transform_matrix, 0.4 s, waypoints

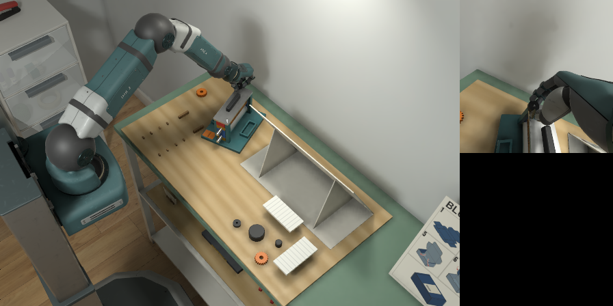R 695 224 143, 1 26 -97, 100 -3 0, 15, tips 5 32 123, 22 60 125, 5 63 124. Base. Camera -62 -895 1467, 33 52 -78, 83 -56 -2
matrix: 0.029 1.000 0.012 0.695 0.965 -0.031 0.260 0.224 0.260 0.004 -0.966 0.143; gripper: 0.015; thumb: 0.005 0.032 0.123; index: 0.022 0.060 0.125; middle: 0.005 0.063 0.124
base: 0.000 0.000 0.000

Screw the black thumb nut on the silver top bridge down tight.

matrix: 0.039 0.999 0.007 0.695 0.963 -0.040 0.265 0.224 0.265 -0.004 -0.964 0.142; gripper: 0.017; thumb: 0.005 0.030 0.123; index: 0.022 0.062 0.125; middle: 0.005 0.065 0.124
